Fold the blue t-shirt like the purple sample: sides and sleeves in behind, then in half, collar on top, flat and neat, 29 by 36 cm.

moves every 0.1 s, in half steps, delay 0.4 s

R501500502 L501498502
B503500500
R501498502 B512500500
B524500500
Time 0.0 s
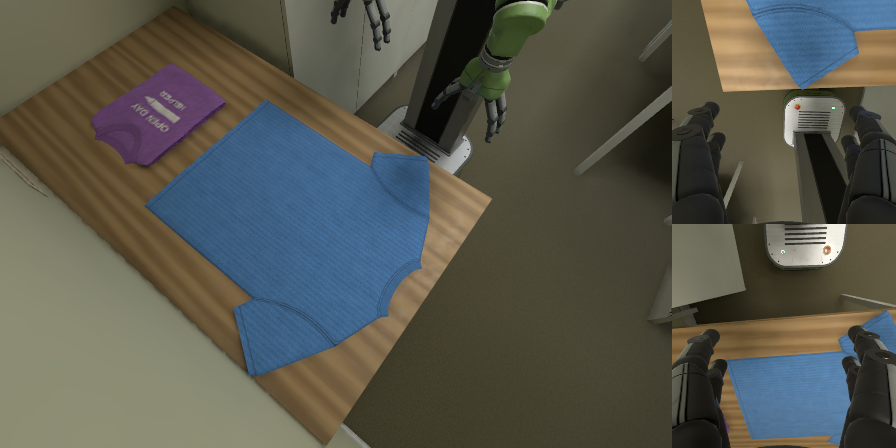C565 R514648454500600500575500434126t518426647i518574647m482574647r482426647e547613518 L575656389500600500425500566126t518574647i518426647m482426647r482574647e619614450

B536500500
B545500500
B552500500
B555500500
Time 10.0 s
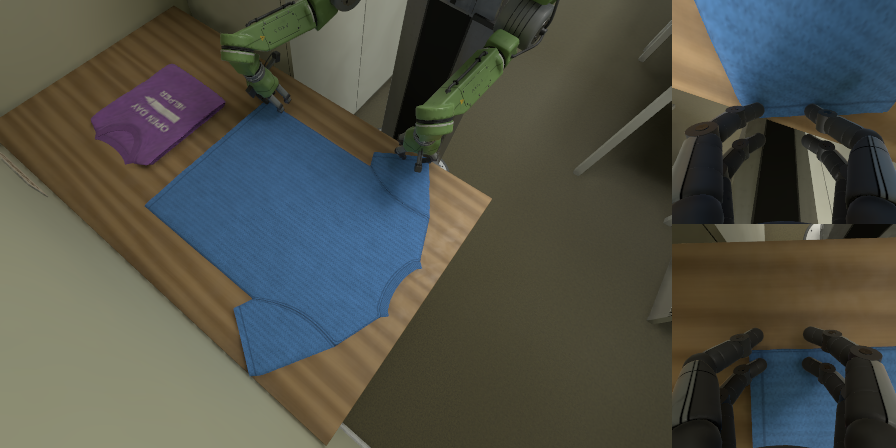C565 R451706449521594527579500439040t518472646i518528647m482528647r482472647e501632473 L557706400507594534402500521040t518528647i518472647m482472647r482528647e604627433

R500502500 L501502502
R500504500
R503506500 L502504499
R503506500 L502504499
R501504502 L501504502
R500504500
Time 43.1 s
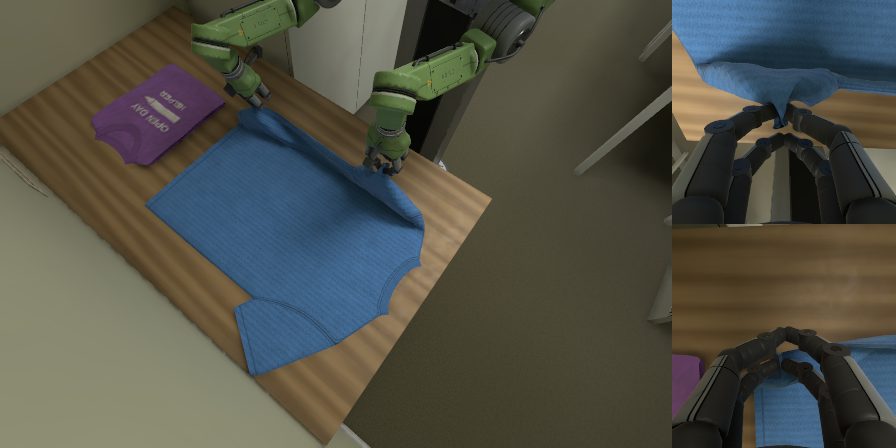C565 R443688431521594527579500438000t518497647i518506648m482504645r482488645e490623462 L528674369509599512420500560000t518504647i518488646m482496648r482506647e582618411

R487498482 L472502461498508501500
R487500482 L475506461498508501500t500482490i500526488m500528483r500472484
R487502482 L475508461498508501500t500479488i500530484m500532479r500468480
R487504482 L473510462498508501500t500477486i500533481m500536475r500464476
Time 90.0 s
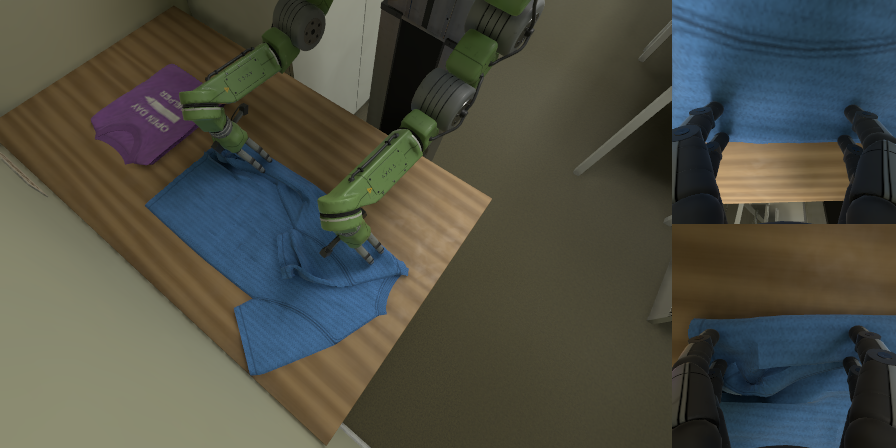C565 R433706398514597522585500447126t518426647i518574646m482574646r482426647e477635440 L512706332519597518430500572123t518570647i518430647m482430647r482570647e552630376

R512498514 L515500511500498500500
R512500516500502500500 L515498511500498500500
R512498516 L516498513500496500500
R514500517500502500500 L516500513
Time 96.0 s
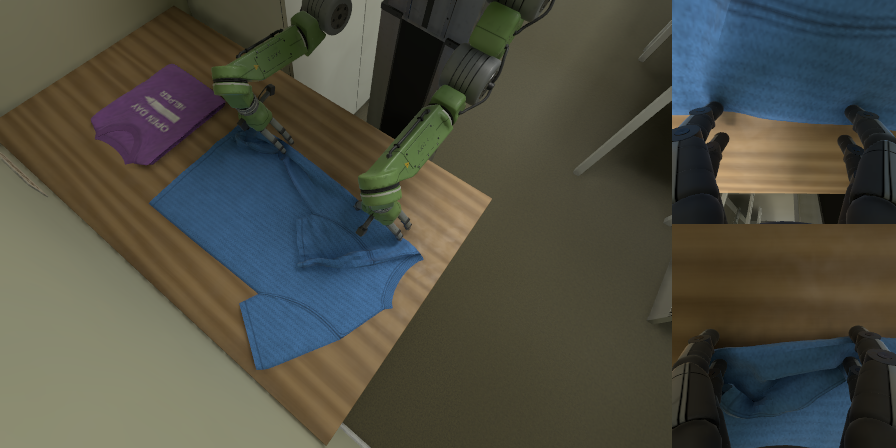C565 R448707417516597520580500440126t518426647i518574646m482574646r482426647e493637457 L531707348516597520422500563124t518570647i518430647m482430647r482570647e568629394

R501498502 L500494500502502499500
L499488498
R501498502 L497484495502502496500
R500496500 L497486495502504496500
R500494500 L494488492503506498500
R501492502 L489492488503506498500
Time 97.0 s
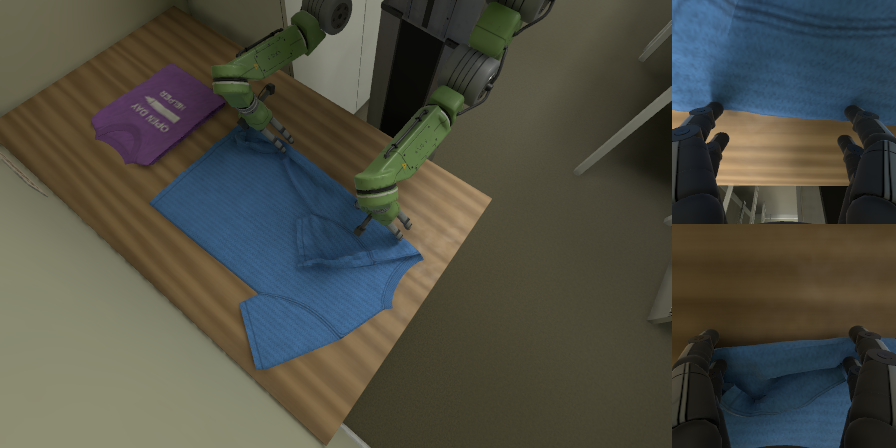C565 R448706417516597520580500440126t518426647i518574646m482574646r482426647e493636457 L529704346519596522425500566124t518570647i518430647m482430647r482570647e565628390

R500482500 L491506491502504499500e487502485
R500480497 L494510495502502499500e489504488
R496474491498500501500 L496512498
R491470484495500503500 L499512498
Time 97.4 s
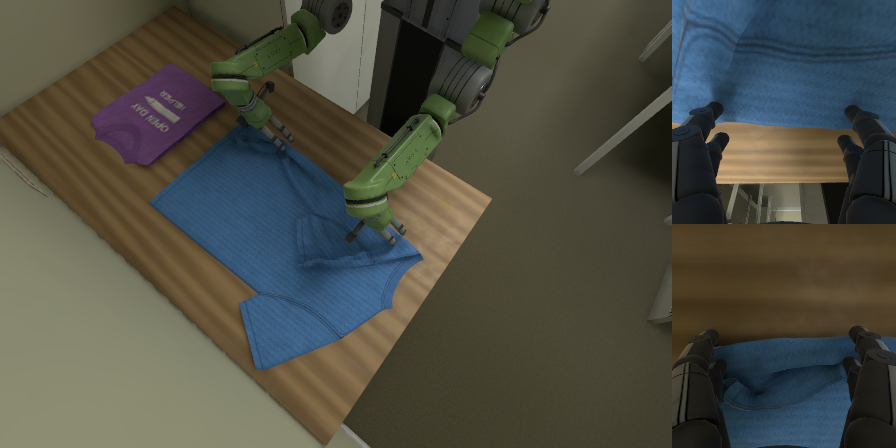C565 R448703417516597520580500440126t518426647i518574646m482574646r482426647e493636457 L526704342522595524427500568124t518570647i518430647m482430647r482570647e560629385

R489464478495502506500 L504508502
R489460474495502506500 L506502505499498498500
R490462473495502503500 L510500510500494500500
R489466474495502503500 L511500512502492499500
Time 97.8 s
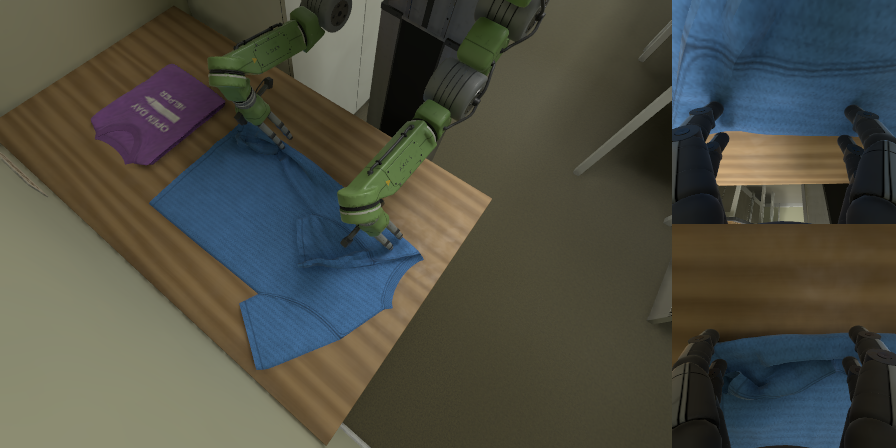C565 R447699415515597520580500440126t518426647i518574646m482574647r482426647e492634457 L524706341523594525428500569124t518570647i518430647m482430647r482570647e559630382

R489472478495500503500 L514500512502492499500
R489476481495500503500 L514500512500492500500
R491482484 L515500514500490500500
R492484486497500502500 L513500515500490500500i500500499
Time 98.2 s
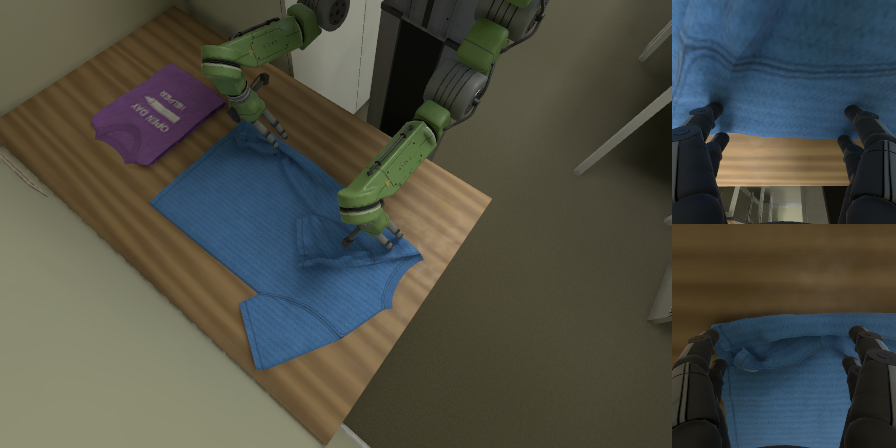C565 R444691409512598516579500438126t518426647i518574646m482574647r482426647e490633455 L525707342523594525426500567124t518570647i518430647m482430647r482570647e560630384

R494486487 L513500515502490499500
R494488487498500501500 L515498514502490499500
R495490489498500501500 L515500514502490499500
R496492491 L514500512500492500500
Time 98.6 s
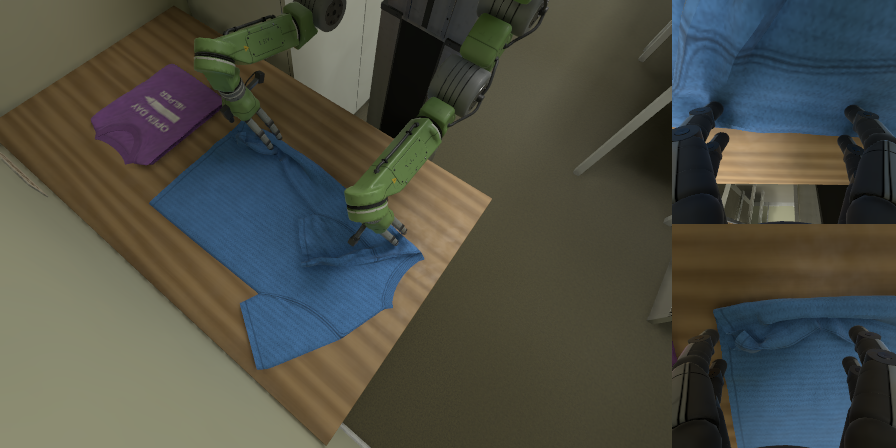C565 R442687406510599513579500438126t518426647i518574646m482574647r482426647e489632453 L528707344522594527422500563124t518570647i518430647m482430647r482570647e562629386

R497494492 L514500512500492500500t500501500
R497494492498500501500 L511500512500492500500i500500501
R497496495 L510500510500494500500
R497496495 L509500509502496499500t500499500
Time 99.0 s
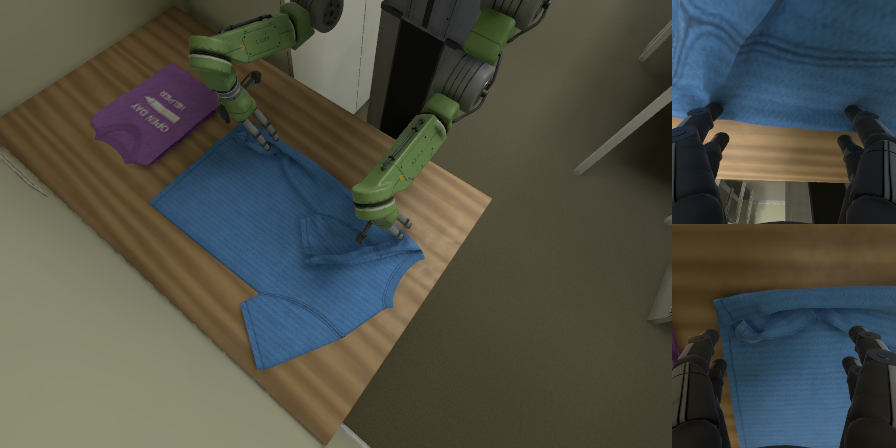C565 R441684402509599512579500439126t518426647i518574646m482574647r482426647e487631451 L530707348520593529417500556124t518570647i518430646m482430647r482570647e564629389

L506500505
hold
hold
hold
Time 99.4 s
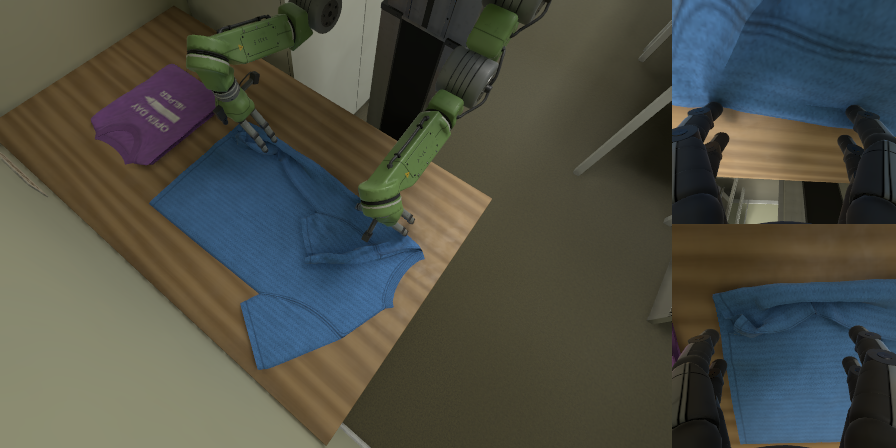C565 R440683401509599511579500439126t518426647i518574646m482574647r482426647e486631450 L532707350518594530415500552125t519571647i518429647m482430647r482570647e566628390

Lt500498500
R502500503
hold
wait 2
L501498502
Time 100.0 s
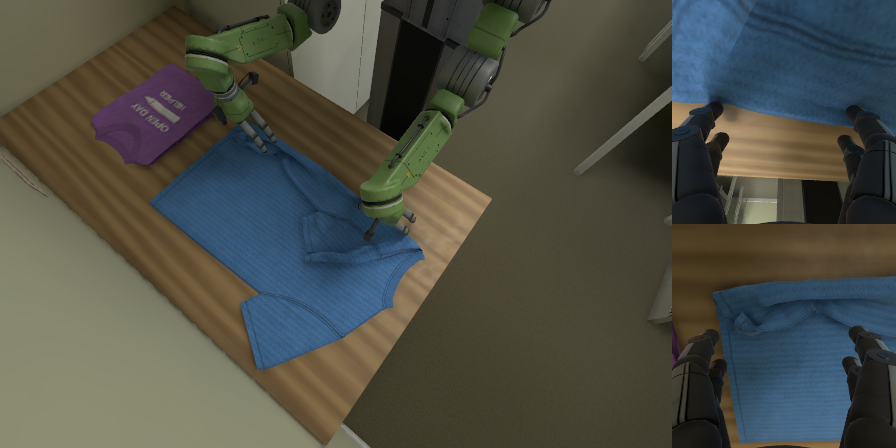C565 R439683400508599511579500439126t518426647i518574646m482574647r482426647e486631450 L533707350518593531414500552124t519570646i518430647m482430647r482570647e566628390

hold
L501496502498500501500t500499501
L501492502
L500488500t500500501
L499486498497502500500t500501500
L499484498497502502500
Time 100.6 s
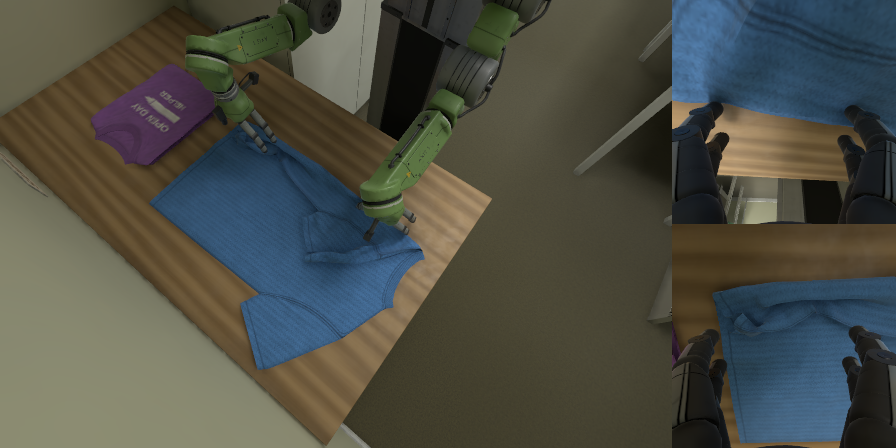C565 R440683401509599511579500439126t518426647i518574646m482574647r482426647e486631450 L533707350519593531414500552123t519570646i518430647m482430647r482570647e566628390

L499480498497502502500
L497476495495502503500
L491470494493502505500
L478462486489504508500
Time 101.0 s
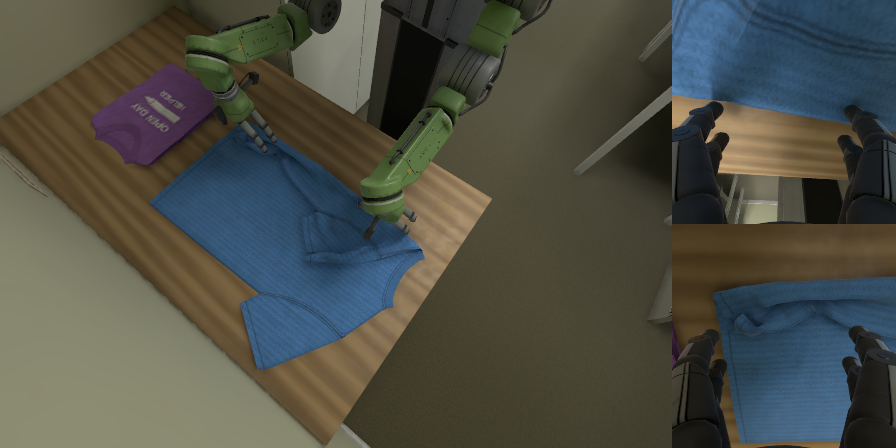C565 R440683401509599511579500439126t518426647i518574646m482574647r482426647e486631450 L533704350518594529415500552124t519570647i518430647m482430647r482570647e566627391

L463452475484504509500
L450448464481504511500e494496492
Re500500500 L443448457480506514500e489502488
L443454454480506514500
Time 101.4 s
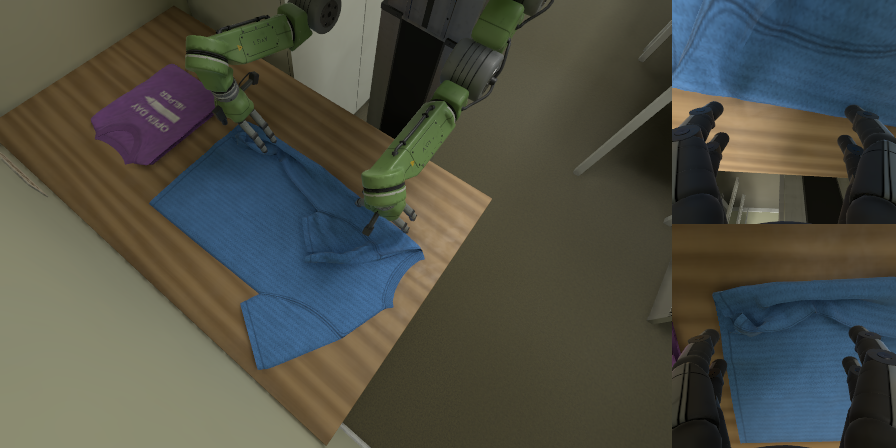C565 R440683401509599511579500439126t518426647i518574646m482574647r482426647e486631450 L530698348515596524416500554124t519570647i518430647m482430647r482570647e567625393

L444462456482504513500
L446470455483504514500
L449476455485504513500
L449480455485504510500
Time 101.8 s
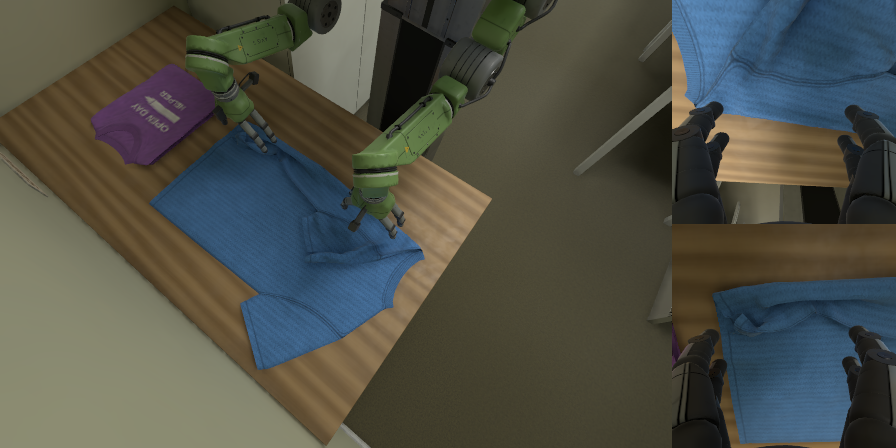C565 R440683401508599511579500439126t518426647i518574646m482574647r482426647e486631450 L519687338507599509418501557124t519570647i518430647m482430647r482570647e565625390

L449484455487504509500
L453486457490504510500
L457488460490502510500
L462490463490502507500
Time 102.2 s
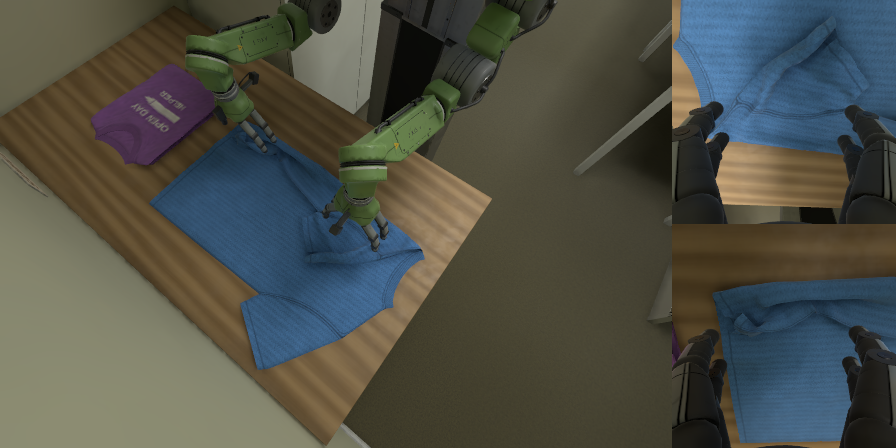C565 R440683401508599511579500439126t518426647i518574646m482574647r482426647e486631450 L507682328499600498420500560124t519570647i518430647m482430647r482570647e560625385

L466494470492502506500
L480496482
L494498495497500502500
hold
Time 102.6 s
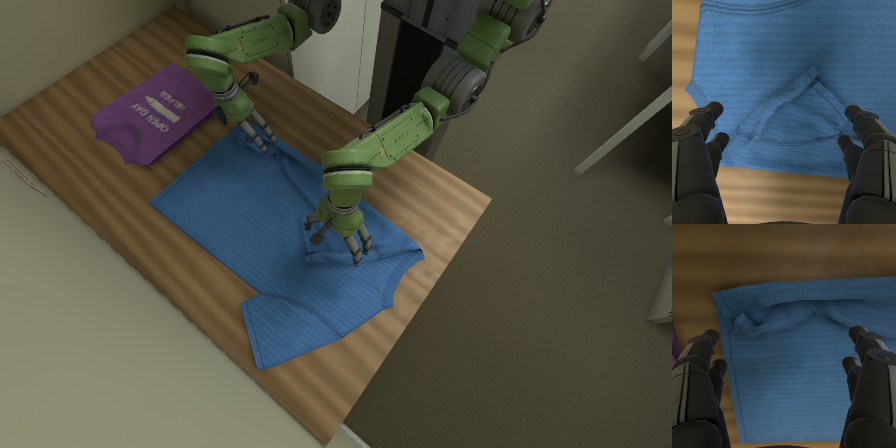C565 R440683401508599511579500439126t518426647i518574646m482574647r482426647e486631450 L497680319494599491421500561124t519570647i518430647m482430647r482570647e555625380

hold
R500498503500494500500t500503500i500497500m500497500r500503500 L511498502500506500500t500497500i500502500m500503500r500498500
R495500506499488498500t500509500i500491500m500491500r500508500 L523500501500512497500t500492500i500508500m500508500r500493500
R493500507497484500500t500511500i500488500m500488500r500511500 L528502502501516494500t500488500i500511500m500512500r500489500
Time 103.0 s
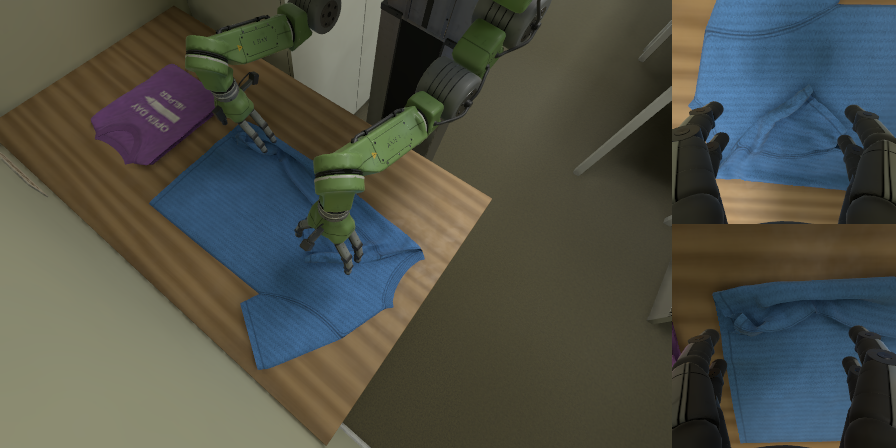C565 R440683401509599511579500439126t518426647i518574646m482574647r482426647e486631450 L494680316492599489421500561124t519570647i518430647m482430647r482570647e553625378

R493500507497482500500t500510500i500488500m500489500r500511500 L530502501501518494500t500490500i500511500m500511500r500490500
R493500507498480501500t500508500i500488500m500489500r500510500 L533502501501520494500t500493500i500510500m500511500r500490500
R491502509498480501500t500506500i500488500m500489500r500510500 L536504502501520492500t500496500i500511500m500511500r500490500
R490502510497478500500t500505500i500488500m500489500r500510500 L536504502501522492500t500496500i500511500m500511500r500490500
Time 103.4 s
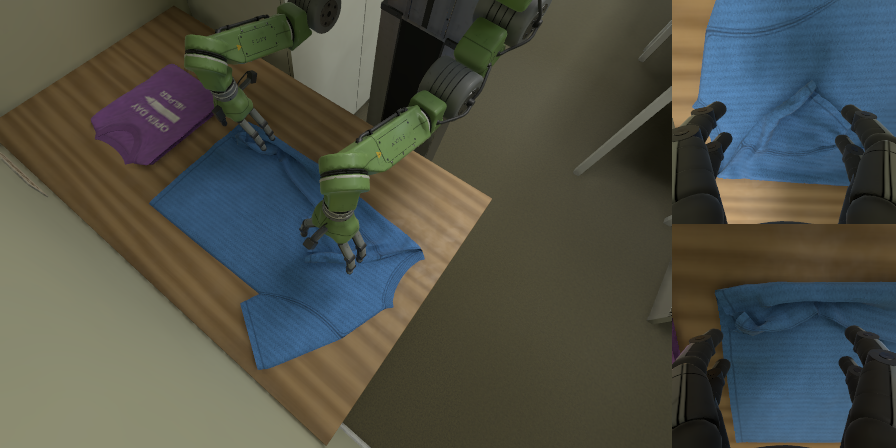C565 R439684401509599511582499443120t518432647i518568647m482567647r482432647e486631450 L497680317492599490425501566113t518565647i518435647m482436647r482565647e554625379

R490502510497476500500t500506500i500488500m500489500r500510500 L537504503501524492500t500494500i500511500m500511500r500490500
R490504510497474500500t500507500i500488500m500489500r500510500 L538506502501526492500t500493500i500511500m500512500r500490500
R490506510497474500500t500508500i500488500m500489500r500511500 L538506502501526492500t500492500i500511500m500510500r500489500
R490506510497472500500t500508500i500495500m500489500r500511500 L538508502501526492500t500492500i500504500m500505500r500491500
